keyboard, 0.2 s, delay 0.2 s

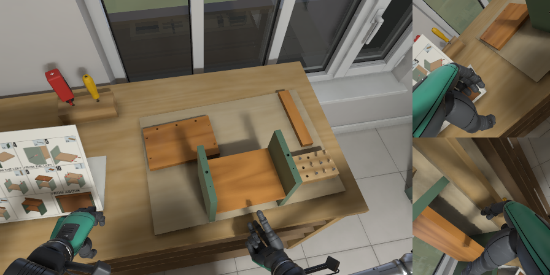R 144 780 190, -41 1 91, 0 100 -1, 96, tips 15 -12 123, 23 105 124, 6 106 125, -10 40 71, -22 39 62. L -254 694 131, 0 100 0, -3 0 -100, 52, tips 15 -13 125, 20 -80 126, 4 -80 125, -13 -80 121, -27 -83 110. Base. Camera 880, 1 87 50, 100 -1 0

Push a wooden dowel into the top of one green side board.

R> d21 f1 w1 k3 e6 j4 x20 thumb 0 9 0 index 0 -8 0 middle 0 -8 0
